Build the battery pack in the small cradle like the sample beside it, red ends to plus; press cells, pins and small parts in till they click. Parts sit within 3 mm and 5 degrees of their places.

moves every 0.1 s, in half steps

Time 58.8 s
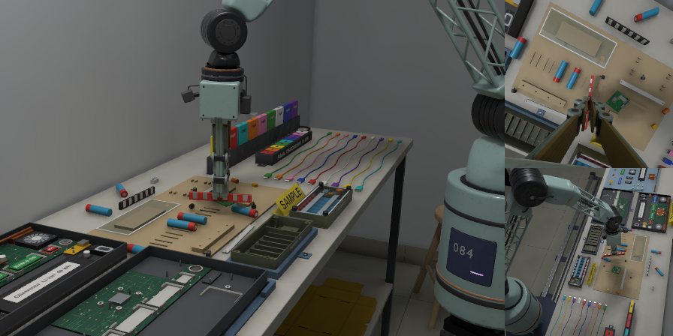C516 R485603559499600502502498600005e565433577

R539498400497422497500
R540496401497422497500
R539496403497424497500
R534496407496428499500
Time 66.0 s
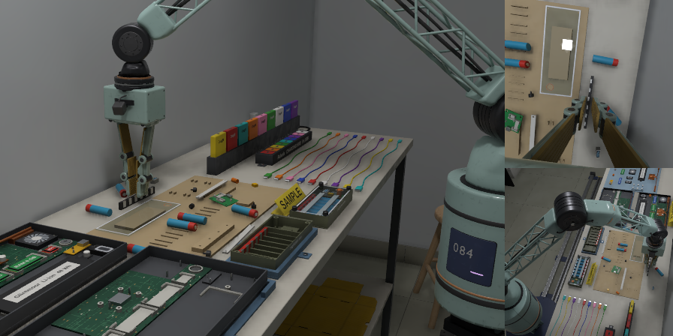C516 R433612588499600501410499543016e532462592

hold
hold
R500500500
R500500500500502500484
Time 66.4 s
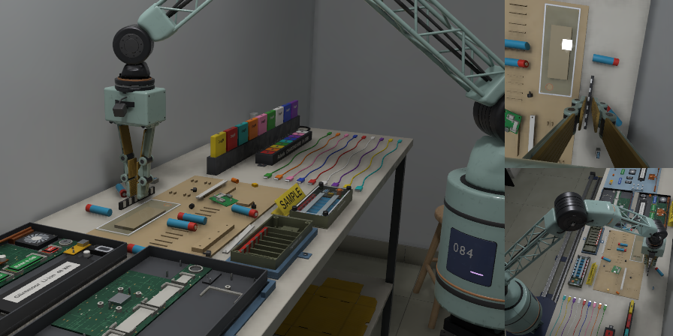C516 R433613588499600501410498543016e532463592

hold
hold
hold
hold
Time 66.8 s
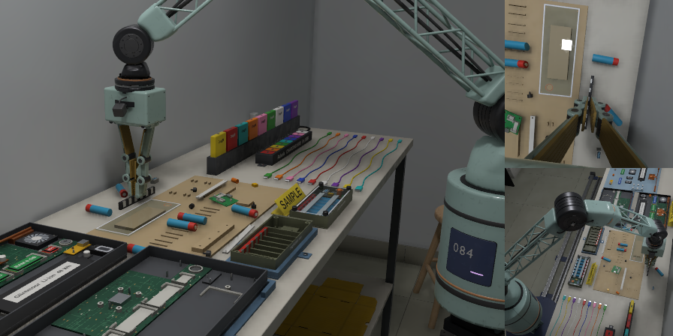C516 R433613588499600501410498543005e532463592

hold
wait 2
R503482497500502500500
R510466490500508500500
R534464469500534500500
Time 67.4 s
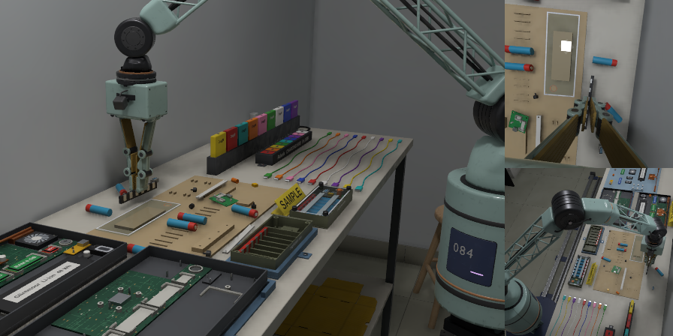C516 R435608586498600501413498549005e534460592

R555480448500560500500
R567486437500568500500
R567490437500568497500
R567494440499570496500
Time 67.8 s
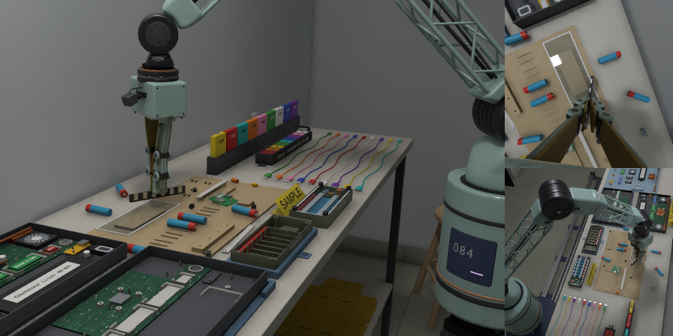C516 R449606573497600502449497586005e543451585

R567494440497570497500
R565494438497568497500
R565492438497570497500
R565492438497570497500
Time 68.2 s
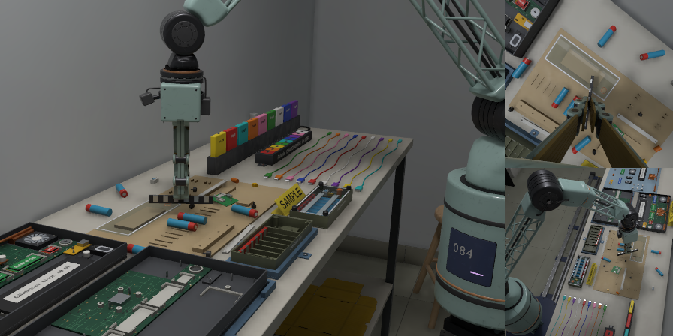C516 R464604559498600502501498600005e552444577

R565492438497570497500
R567494440497570497500
R567494440497568497500
R565492438497568497500
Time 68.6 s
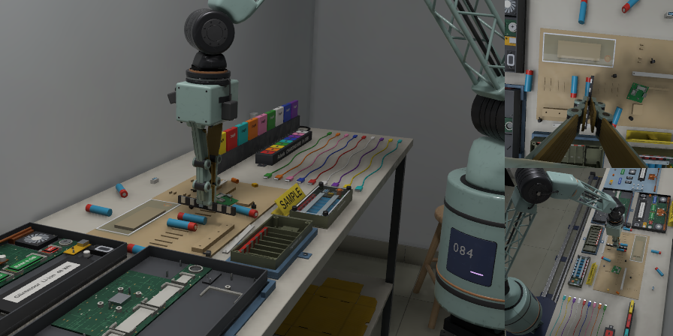C516 R478603546498600502552499586005e561438570

R564492440497568497500
R563492441497568497500
R563494441497566497500
R563494441497566497500
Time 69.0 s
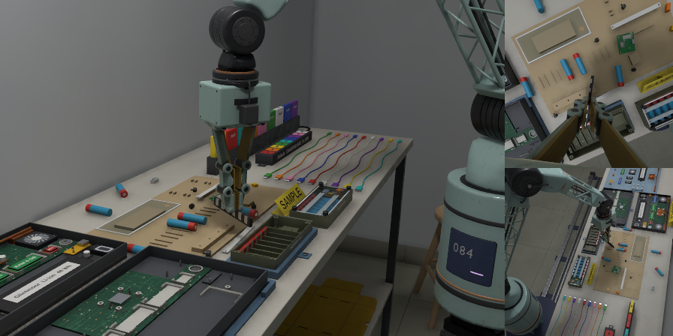C516 R493601533499600502587500548005e570433564

R563494441499566499500
R563494441499566499500
R563492441496566499500
R561492442496566499500
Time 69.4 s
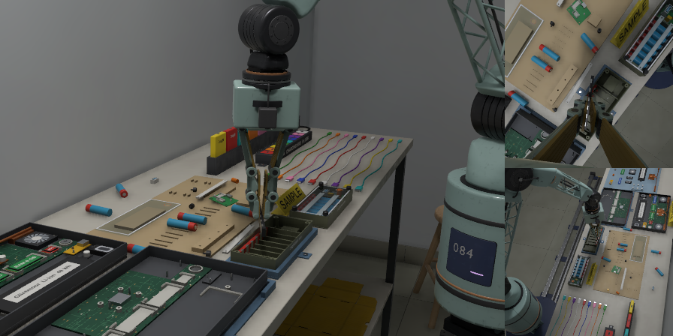C516 R507600520499600501600501499005e578430558

R558494445497562497500
R548496455497550497500
R537500466497538497500
R523508478497526497500
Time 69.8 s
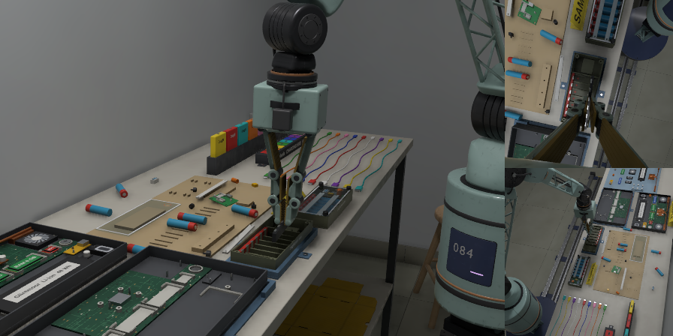C516 R517599511499600501593501464005e585427553

R514516486497516497500
R507518493499508499500
R503514497
R501510499500502500500
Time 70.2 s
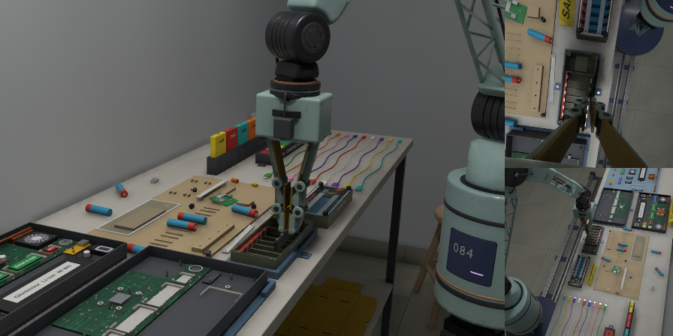C516 R518603510500600500591500459005e583429551

R500508500
R500506500
R500506500
hold
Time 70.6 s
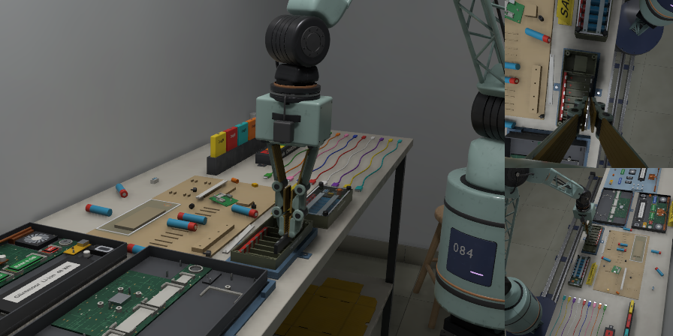C516 R518604510500600500591500458005e583430551

R500502500
hold
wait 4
R497504500
R497506500
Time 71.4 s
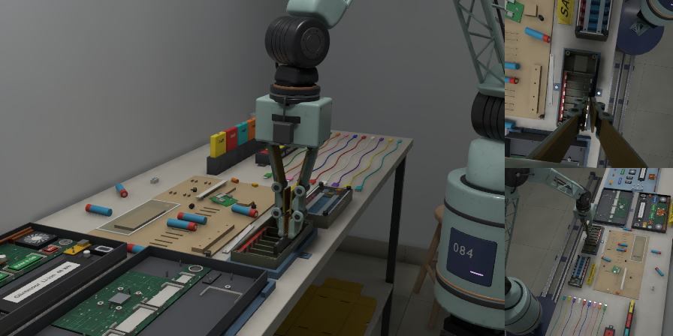C516 R518605510500600500591500459005e582430550

R499510499
R501512499
R500514500
R500512500500500500510
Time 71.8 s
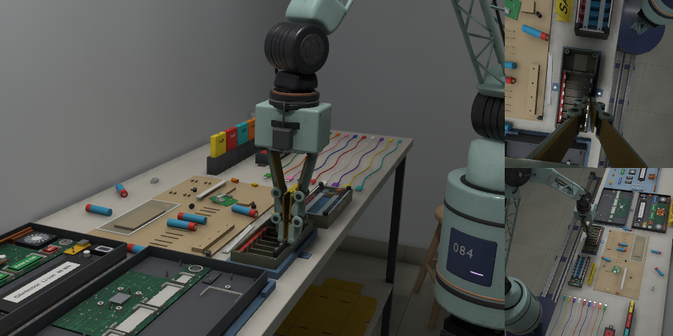C516 R518607509500600501591500458005e581431549

R500506500500500500507
hold
hold
hold
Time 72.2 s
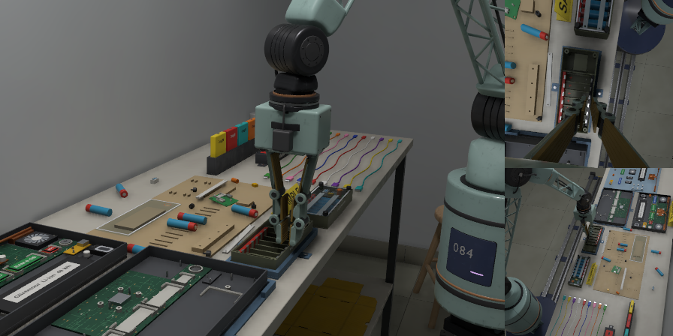C516 R518608509500600501591500458013e580431549

hold
R500500500
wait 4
R493488507500492500500
R482478515500482500512
R460482534500464500500
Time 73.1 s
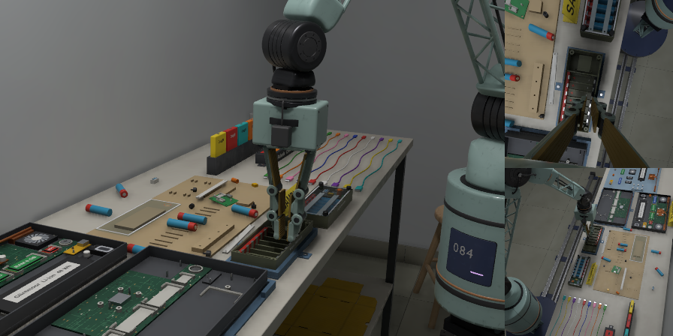C516 R516605511500600500594500465014e581430551

R439496549500446500500
R429502559499436499500
R429500559500436500500
R429500559501436501500
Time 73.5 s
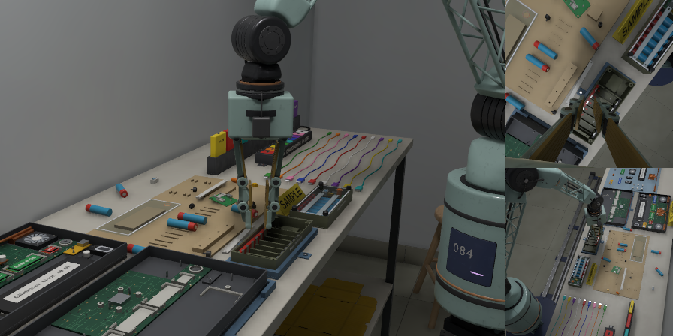C516 R502605523501600499600499509025e573433558

R428500560501434501500
R426500562501434504500
R428500560501434504500
R430500558503436503500
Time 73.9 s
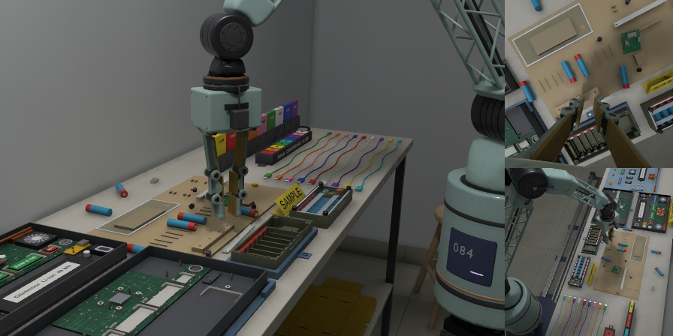C516 R486604536501600499582500557025e564437565

R435502553503442503500
R445500546501450504500
R455500537501460504500
R467502527501470501500
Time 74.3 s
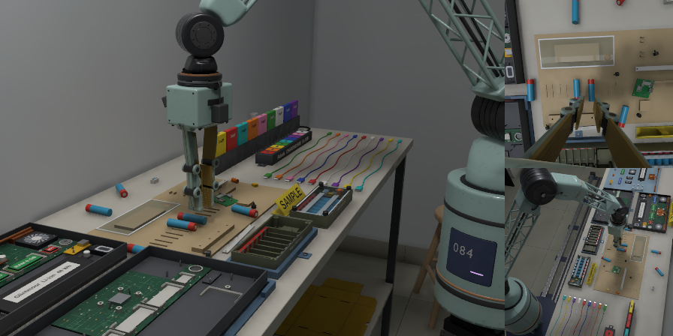C516 R473605547501600499554500584025e557441571

R477502520501478501500
R483506514503484503500
R489508508503490503500
R493510504501494501500
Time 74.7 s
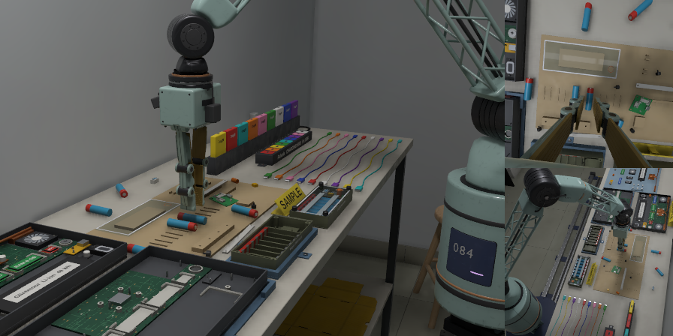C516 R469606550501600500542500591025e554443572

R497510503
R500508500
R500506500
hold
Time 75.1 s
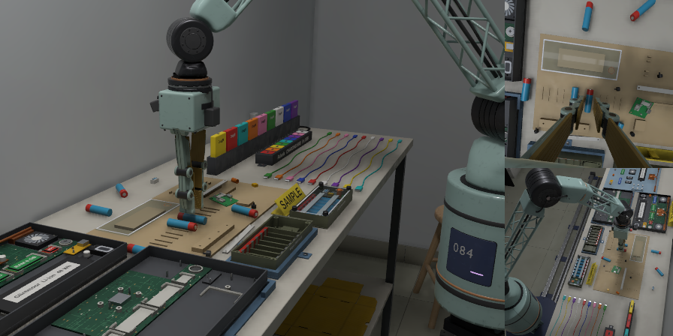C516 R468607550500600500541500591025e553444572

R500504500
hold
hold
hold
hold
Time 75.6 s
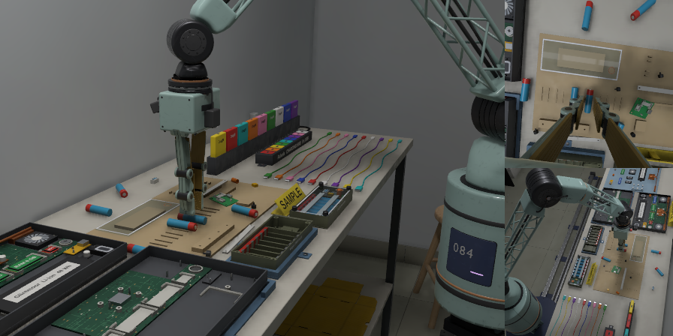C516 R468608550500600500541500591025e553444572

hold
hold
R500510500
R501520499
R500524500500498500500
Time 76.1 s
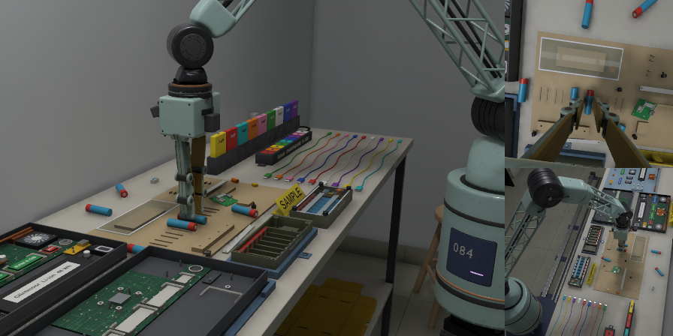C516 R469611550500600500541500591025e552445571

R500520500
R500512500
hold
hold
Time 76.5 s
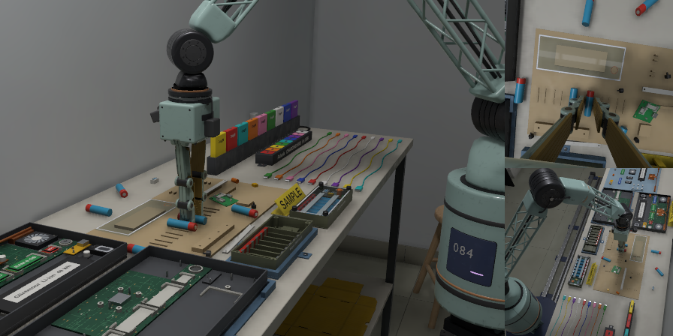C516 R468613550500600500541500591025e550446571

R500500500500500500484
hold
hold
hold
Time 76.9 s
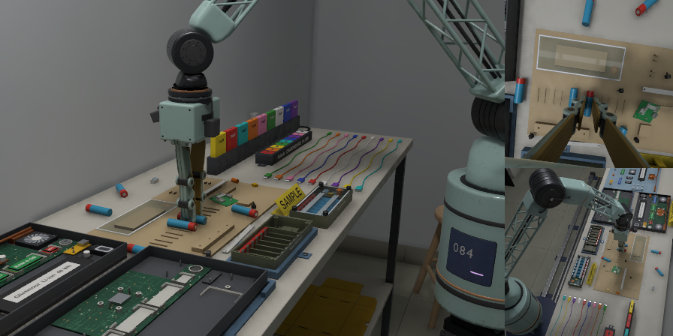C516 R468613550500600500541500591017e550446571

hold
hold
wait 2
R506482497
R516466493503500500500
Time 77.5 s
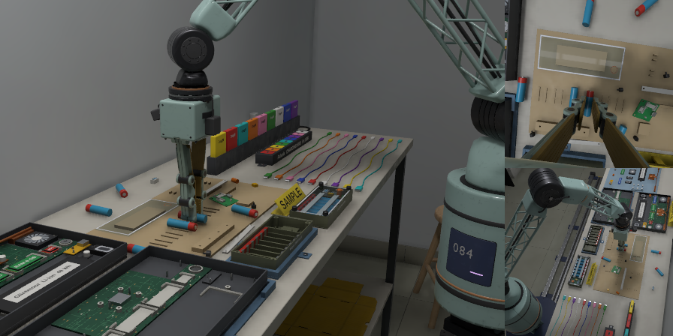C516 R469610550500600500541500591017e551445571

R544466476509500497500
R571480458516500493500
R588486450518500490500
R592486448520500489500
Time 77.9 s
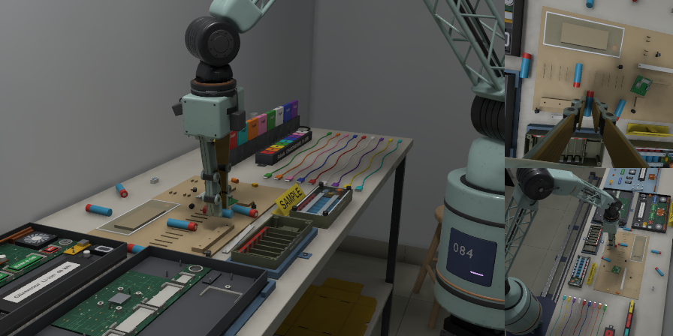C516 R485606541503599511540489591017e560440563

R592486448520500489500
R591490450520502486500
R584490454518502487500
R574490458514500489500
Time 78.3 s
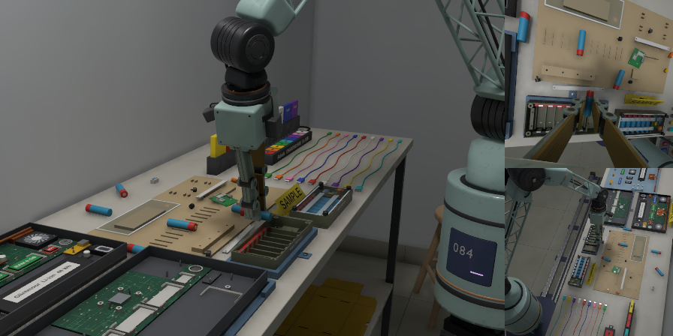C516 R504603530510596525540473588017e568438551

R560492466511500492500
R544496473509502492500
R531504480506502492500
R520512489
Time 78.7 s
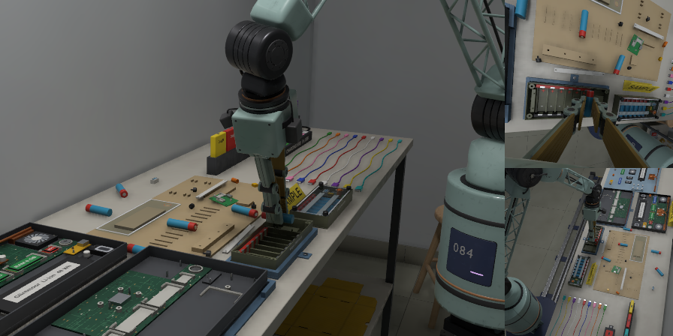C516 R513603525514594531539466586017e571439544

R511516494501500499500
R506514497
R501510499
R500508500
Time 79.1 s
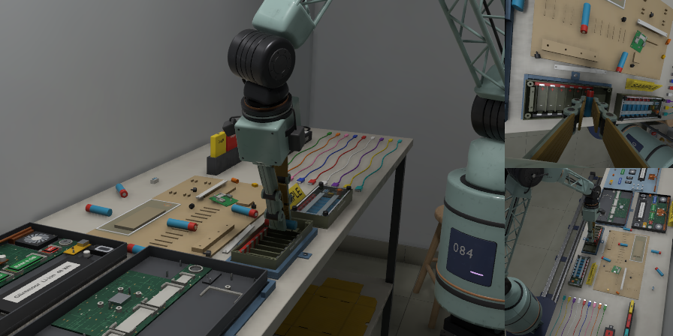C516 R514606524514594531538466586017e571440542

R500506500
R500506500
hold
R500502500
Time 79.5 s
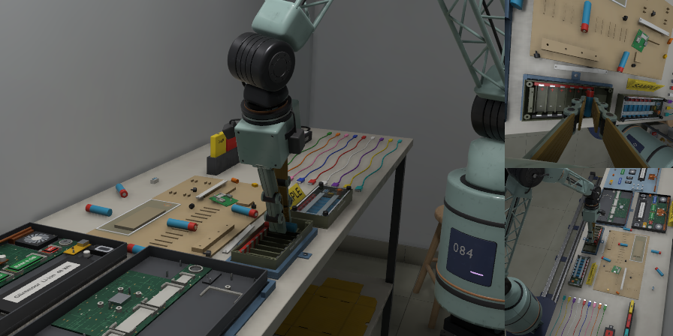C516 R514607524514594531538466586017e570441542

hold
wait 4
R500504500
R500508500501500499500
R500512500
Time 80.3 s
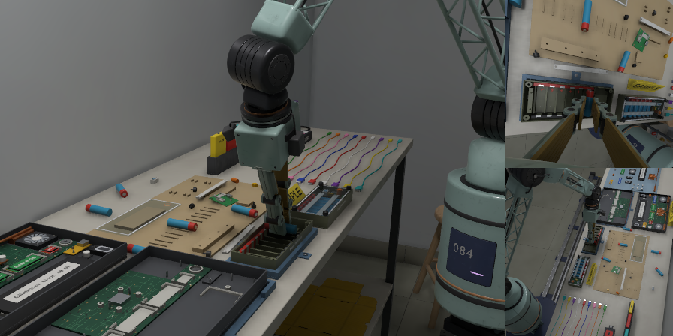C516 R514608524514594532538465586017e569442541

R500516500500500500510
R501512501500500500505
hold
hold
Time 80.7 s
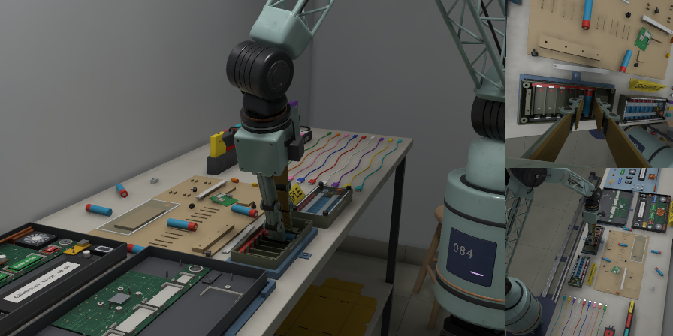C516 R515610525515594532538465585023e568443541

hold
hold
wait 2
R500490500497514503500
R500482500496532507478
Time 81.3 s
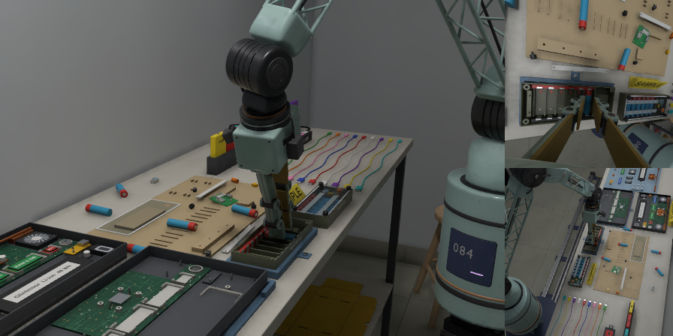C516 R514609525515594530545467583022e568442541

R501486501496552513500
R501496501494568517500
R501498504491574517500
R503498503491574517500
